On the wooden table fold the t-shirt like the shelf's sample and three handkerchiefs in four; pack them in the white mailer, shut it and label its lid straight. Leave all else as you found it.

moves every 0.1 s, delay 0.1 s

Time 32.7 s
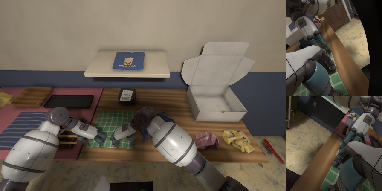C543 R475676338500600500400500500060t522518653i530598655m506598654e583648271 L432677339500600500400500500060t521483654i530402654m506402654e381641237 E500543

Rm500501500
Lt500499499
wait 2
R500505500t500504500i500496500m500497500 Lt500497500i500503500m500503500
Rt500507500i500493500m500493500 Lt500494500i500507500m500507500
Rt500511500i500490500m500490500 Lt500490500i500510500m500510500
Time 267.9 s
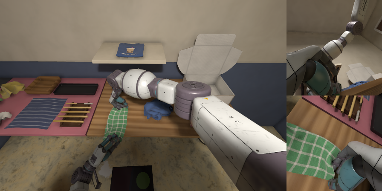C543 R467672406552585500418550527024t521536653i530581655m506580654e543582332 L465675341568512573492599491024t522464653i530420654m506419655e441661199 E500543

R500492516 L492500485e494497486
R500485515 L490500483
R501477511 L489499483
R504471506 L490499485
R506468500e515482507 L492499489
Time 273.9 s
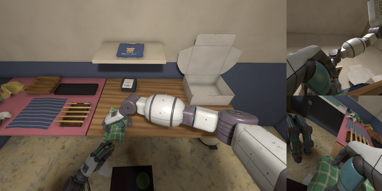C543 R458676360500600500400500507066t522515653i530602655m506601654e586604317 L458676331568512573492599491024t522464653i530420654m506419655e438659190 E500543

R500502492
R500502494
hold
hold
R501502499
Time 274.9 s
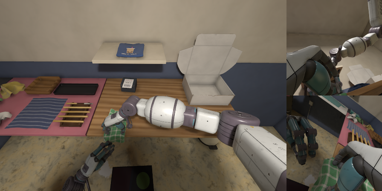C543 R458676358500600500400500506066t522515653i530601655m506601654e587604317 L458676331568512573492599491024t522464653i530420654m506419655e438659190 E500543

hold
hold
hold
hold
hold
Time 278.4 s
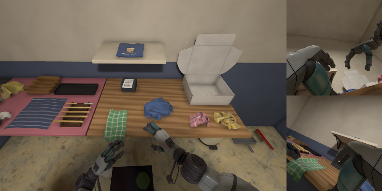C543 R513661339451568554467428561084t522506653i530610655m506611654e631635215 L472678331574505567496600497084t521494653i530390655m506390655e443661196 E500543

R513516489510490505500 L510503500
R510517491511488504500 L509503501
R508517492511487503500 L508503501
R507517492510486503500 L507504501
R506516494510486504500 L507504501
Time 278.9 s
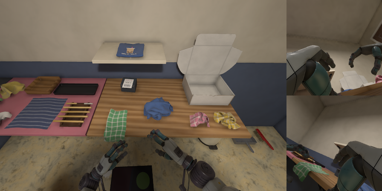C543 R518668334437555555462417541084t522506653i530610655m506611654e620642200 L477680331575505566496600497084t521494653i530390655m506390655e445661197 E500543

R505516495510490506500 L508503500
R503517496510496510500 L507503500
R502518496511502512500e447524486 L506503500
R500519497511504514500e443523489 L506503500
R500519499510504514500e447520498 L506504500
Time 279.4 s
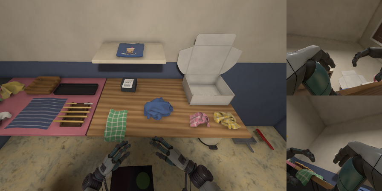C543 R520677331425531558475405518084t522506653i530610655m506611654e598653195 L481681331575505566496600497084t521494653i530390655m506390655e447661198 E500543

R500518502510504514500e453517506 L506504500
R500517502509504512500 L506504500
R499514501508503510500 L505502500
R499509501505503507500 L503501500
hold
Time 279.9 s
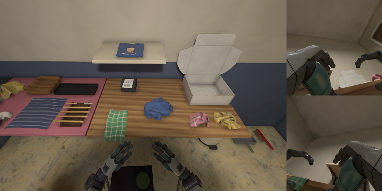C543 R520683331425506565495400504084t522506653i530610655m506611654e579659199 L483683331575505566496600497084t521494653i530390655m506390655e449661198 E500543

hold
hold
hold
Le494500499
Le486499499
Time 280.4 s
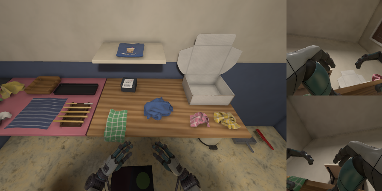C543 R520683331425506566496400504084t522506653i530610655m506611654e579659199 L483683331575505566496600497084t521494653i530390655m506390655e448661198 E500543

Le485499499
hold
hold
hold
hold
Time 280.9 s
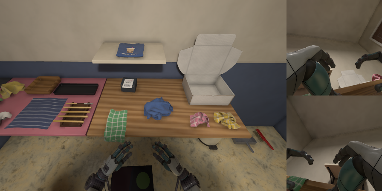C543 R520683331425506566496400504084t522506653i530610655m506611654e579659199 L483683331575505566496600497084t521494653i530390655m506390655e444661198 E500543

B500503500
B500508500
B500515500
B500521500
B500526500
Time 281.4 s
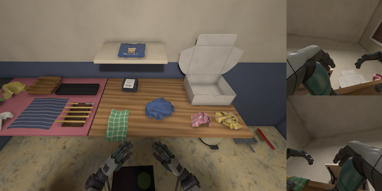C543 R519683331425506566496400504084t522506653i530610655m506611654e578659199 L483683331575505566496600497084t521494653i530390655m506390655e444661198 E500543

B500529500
B500533499
B500535499
B500537500
B500537500
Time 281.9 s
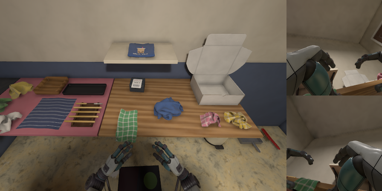C543 R520683331425506566496400504084t522506653i530610655m506611654e579659199 L483683331575505566496600497084t521494653i530390655m506390655e444661198 E500543

B500536500
B500534500
B500532500
B500528499
B500524499
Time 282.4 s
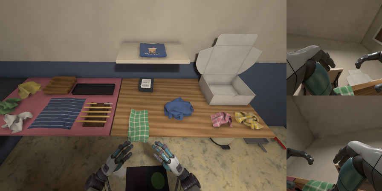C543 R520683331425506566496400504084t522506653i530610655m506611654e579659199 L483683331575505566496600497084t521494653i530390655m506390655e445661198 E500543

B500518500
B500512500
B500506500
hold
hold
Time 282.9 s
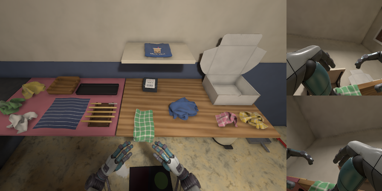C543 R520683331425506566496400504084t522506653i530610655m506611654e579659199 L483683331575505566496600497084t521494653i530390655m506390655e444661198 E500543

hold
hold
hold
R498503507 L501503507
R496506516 L503507515
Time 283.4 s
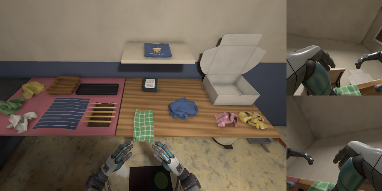C543 R520684332425506566496400504084t522506653i530610655m506611654e579659201 L483684332575505566496600497084t521494653i530390655m506390655e445661199 E500543

R492509527e503504533 L505509526
R490510534500499500500e504503541 L506510533499500500500
R490507538e497503542 L507507538
R489503537e492503538 L508504537499500500500
R490501531e498501532 L507501531
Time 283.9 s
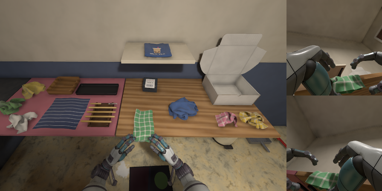C543 R514687349424505565497400503084t522506653i530610655m506611654e577661219 L487687349575505566496600497084t521494653i530390655m506390655e446663216 E500543

R493500522e506499525 L505500522
R498500511e507498513 L503500511
Re503499504
L500500499
hold
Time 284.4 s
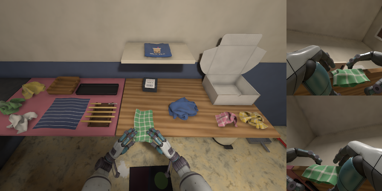C543 R513687355424505565496400504084t522506653i530610655m506611654e579661226 L488687355575505566496600497084t521494653i530390655m506390655e447663222 E500543

hold
hold
R500498501501500500500t500505500i500497500m500496500 L500497501t500496500i500504500m500503500
R500495501t500507500i500493500m500493500 L501494501t500493500i500507500m500507500
R500492501i500490500m500490500 L501492500t500489500i500510500m500510500
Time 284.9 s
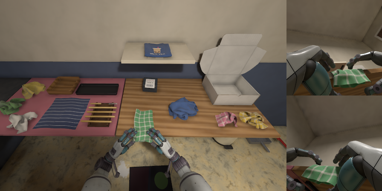C543 R513686355424505565496400503078t522509653i530608655m506607654e579660226 L488686355575505566496600497078t521492653i530393655m506392655e447663222 E500543

R500492500t500506500i500495500m500495500 L500492499t500498500i500501500m500501500
R500492499t500505500i500495500m500495500 L500493499t500494500i500504500m500501500
R500494497i500496500m500496500 L500494498t500499500m500502500
R500496492t499500500i500499500m500500501 L500496492t500496500i500505500m500505500
R500498487t500504500i500497500m500499500 L500497487m500505500
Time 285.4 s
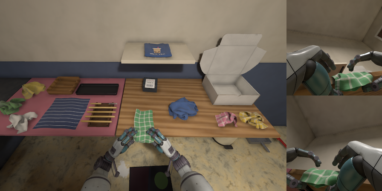C543 R513683354424505565496400503063t522516653i530599655m506599654e580660223 L488683353575505566496600496065t521485653i530400655m506399655e447663218 E500543

R501498482t500501500i500499500m500499500 L500497483t500495500i500503500m500501500e499500482
R501496481t500502500i500498500 L501496481t500500499i500501500m500501500e499500481
R500495481t500507500i500495500m500496500 L500495482t500499500i500502500m500502500e500499481
R499492484t500501500i500501500m500499500 L500493484t500501500i500499500m500501500e500499482
R500492487i500501500 L500492487e500499484
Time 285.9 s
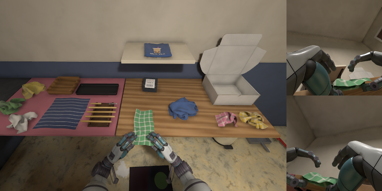C543 R513680345424505565496400503055t522521653i530595655m506597654e583660214 L488680345575505566496600496060t521482653i530403655m506402655e447663209 E500543

R500493490t500497500 L500493489i500499500e500499487
R500495494m500501500 L500494494e500499493
Le500499498
R500500500
hold
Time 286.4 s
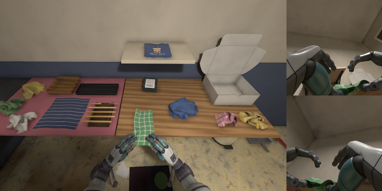C543 R513678342424505565496400503059t521518653i530598655m506598654e584659210 L488678342575505566496600496060t521482653i530402655m506402655e447662205 E500543

hold
hold
hold
R501500500
hold
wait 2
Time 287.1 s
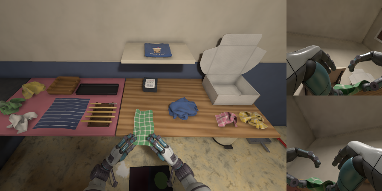C543 R513678342424505565496400503059t521518653i530598655m506598654e584659210 L488678342575505566496600497060t521482653i530402655m506402655e447662205 E500543

hold
hold
hold
hold
hold
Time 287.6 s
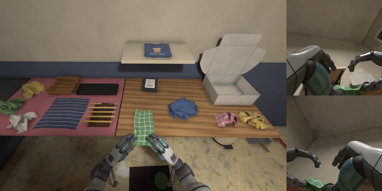C543 R513678342424505565496400503059t521518653i530598655m506598654e584659210 L488678342575505566496600497060t521482653i530402655m506402655e447662205 E500543

hold
hold
hold
hold
hold
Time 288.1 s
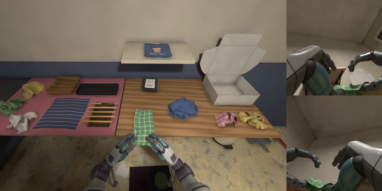C543 R513678342424505565496400503059t521518653i530598655m506598654e584659210 L488678342575505566496600497060t521482653i530402655m506402655e447662205 E500543

hold
hold
hold
hold
hold
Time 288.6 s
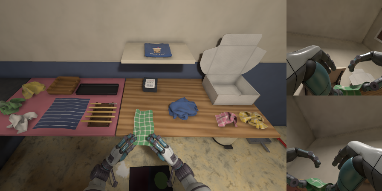C543 R513678342424505565496400503059t521518653i530598655m506598654e584659210 L488678342575505566496600497060t521482653i530402655m506402655e447662205 E500543

hold
hold
hold
Le494500500
Le486500500
Le481499500
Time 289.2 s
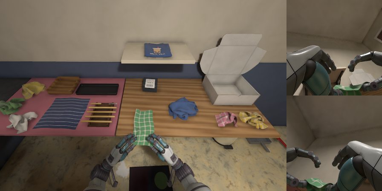C543 R513678342424505565496400503059t521518653i530598655m506598654e584659210 L488678342575505566496600497060t521482653i530402655m506402655e444662205 E500543

R500501499t500499500i500501500m500501500 Lt500501500i500499500m500499500e480499501
R503502498t500495500i500505500m500505500 L498502499t500505500i500495500m500495500
R506505497t500492500i500508500m500508500 L496505498t500508500i500492500m500492500
R510508496500501500500t500489500i500511500m500510500 L494508497501499500500t500511500i500489500m500490500e498500500
R511512495499503501500m500508500 L493512496501497500500m500492500e500500499
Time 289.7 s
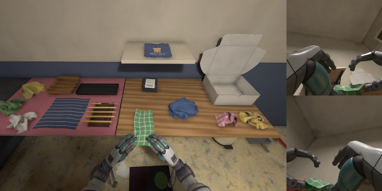C543 R515680341424505565496400503071t521513653i530604655m506604654e584659210 L487680341575505566496600497071t521488653i530396655m506396655e439662205 E500543

R507515496499508501500 L495516497500493499500
R501516499500512500500 L499516499500488499500
R496514504500511500500e482504495 L504513504500489500500
R492509509500506500500e494502507 L507509508500494501500
R490504514e498502514 L508505513
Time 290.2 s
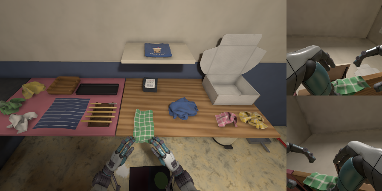C543 R517687341435505576497400504083t521506653i530610655m506610654e578660208 L486686342564504576497600497084t521494653i530390655m506390655e447662204 E500543

R488503516e494502515 L510504515499499500500
R487501517e492503516 L509501516
R488500517 L508500516
R490500517 L506500517
R491500517 L506499518
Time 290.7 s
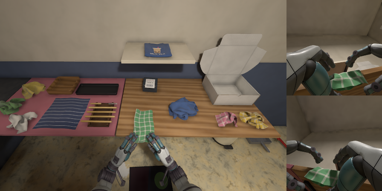C543 R511688349435505576497400504083t521506653i530610655m506610654e574661216 L491688349564504577497600497084t521494653i530390655m506390655e450663211 E500543

R493500515 L504500515500500500500
R495500511 L503499511
R497499506 L502500506e497500506
R499499502
hold
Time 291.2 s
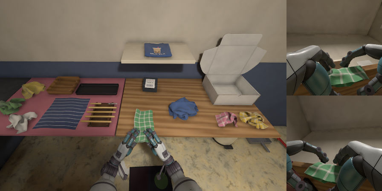C543 R508688355435505576497400504083t521506653i530610655m506610654e572662220 L493687355564504577497600497084t521494653i530390655m506390655e451663216 E500543

hold
R501496500t500505500i500498500m500497500 L500496499t500496500i500503500m500503500
R501493500t500507500i500494500m500493500 L500493499499500501500t500492500i500506500m500507500
R500491500t500507500i500491500m500490500 L500491499t500489500i500510500m500510500
R500491499500500499500t500505500i500490500m500495500 L499491499t500495500i500505500m500505500
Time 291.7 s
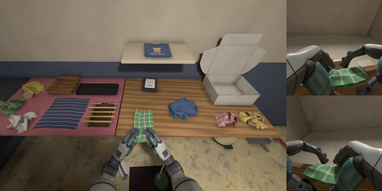C543 R508686355435505576497400504075t521511653i530606655m506606654e573662219 L492686355563506577496600496075t521489653i530394655m506394655e450663214 E500543

R500491498t500505500i500495500m500495500 L500492499t500496500i500505500m500505500
R500493496i500497500m500497500 L500493497t500497500i500504500m500504500
R500495492t500499500m500499500 L500495491t500498500i500503500m500502500
R500497487t500503500i500496500m500499500e507499490 L500497486t500501500i500501500m500501500
R501497483t500501500i500499500m500499500e509498487 L499497484t500501500i500501500m500501500
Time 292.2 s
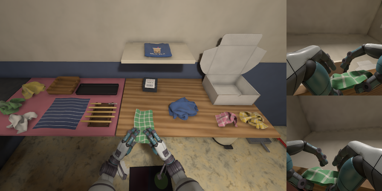C543 R508682353435506576496400504063t521515653i530599655m506600654e576661215 L492682353563506577496600495062t521483653i530401655m506401655e450663209 E500543

R502496483t500503500i500498500e508498485 L499496483t500495500i500504500m500503500
R503494484t500501500i500501500 L497494484t500499500i500501500m500501500
R503493486i500501500 L497493486t500499500
R503490489 L497491489
R503492490 L498491490e494498489
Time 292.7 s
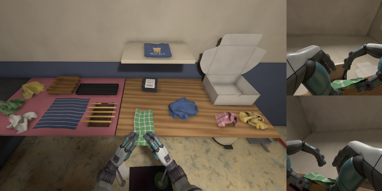C543 R509679345435506576496400504060t521518653i530598655m506599654e579660207 L491679345563506577496600496059t521482653i530403655m506402655e450662201 E500543

R502495494 L499495494e495499494
hold
L500500500
hold
hold
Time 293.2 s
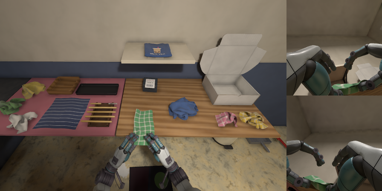C543 R510677343435506576496400504060t521518653i530598655m506599654e580660205 L491677343563506577497600496060t521482653i530402655m506402655e448661199 E500543

R500501500t500502500i500498500m500498500 L500501500501501500500t500498500i500502500m500502500
R500502500501500501500t500505500i500495500m500495500 L500502500t500495500i500505500m500506500
Ri500495500m500495500 L500503500
R500502500t500504500i500495500m500495500 L500503500t500496500i500505500m500506500
R500502500t500504500i500494500m500495500 Lt500496500i500505500m500506500
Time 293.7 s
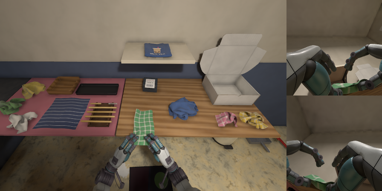C543 R510678343435504576497400503052t522522653i530593655m506594654e579660206 L491678342564505577497600496051t521478653i530407655m506407655e448662200 E500543

R500503500i500494500m500495500 L500501500t500496500i500505500m500506500
R500502500t500504500i500494500m500495500 L500502500t500496500i500505500m500506500
R500502500t500504500i500494500m500495500 L500503500t500496500i500505500m500506500
R500502500t500504500i500494500m500495500 L500502500t500496500i500505500m500506500
R500503500t500504500i500494500m500495500 L500502500t500495500i500505500m500506500
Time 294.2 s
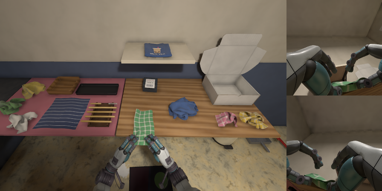C543 R510679343435504576497400503038t522527653i530585655m506587654e579660206 L491679343564505577497600497037t522473653i529414655m506416655e448662200 E500543

Rt500504500i500494500m500495500 L499502500t500495500i500505500m500506500
R500502500t500504500i500494500m500495500 L499503500t500495500i500505500m500506500
R500502500t499504500i500494500m500495500 L500503500t500495500i500505500m500506500
R500503500t499505500i500494500m500495500 Lt500495500i500506500m500506500
R501502500t500505500i500494500m500495500 L500502500t500495500i500506500m500506500
